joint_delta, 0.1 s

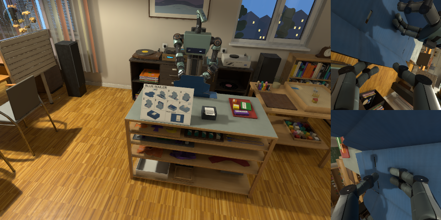R joints 47 -14 41 33 -79 99, 639 58 828, 5 68 -73, -4 -73 -68, 23, tips 0 -24 146, 12 17 145, -12 16 145. L joints 3 -3 115 36 -92 128, 488 76 865, 34 -63 -69, 34 -60 72, 33, tips 0 24 146, 12 -30 148, -12 -23 146. Torso joints 675. Base. Camera 2497 37 1754, -83 -13 -54, -18 98 3

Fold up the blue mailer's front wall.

R504504466517517483516t500500500i500516503m500517503 L559503461502487514484t500500500i500512497m500500500 B500500500
